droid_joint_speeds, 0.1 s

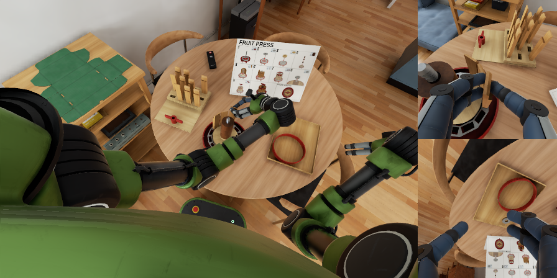R joints 30 7 125 -12 -90 -139, 491 -440 1000, 30 12 -95, -38 93 0, 55, tips 0 -36 145, 12 36 147, -12 35 147. L joints -40 26 78 123 89 11, 567 39 950, 1 76 -65, 100 -5 -4, 3, tips 0 10 145, 12 -9 147, -12 -10 146. Torso joints 635. Base. Camera 92 16 1619, 41 12 -90, 29 -96 0

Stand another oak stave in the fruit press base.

[0.00, 0.00, 0.01, 0.00, 0.00, 0.00, 0.56, 0.000, 0.000, 0.000, 0.000, 0.000, 0.000, 0.000, 0.000, 0.000, 0.00, 0.00, 0.01, 0.00, 0.00, 0.00, 1.00, 0.000, 0.000, 0.000, 0.000, 0.000, 0.000, 0.000, 0.000, 0.000, 0.000, 0.000, 0.000, 0.00]
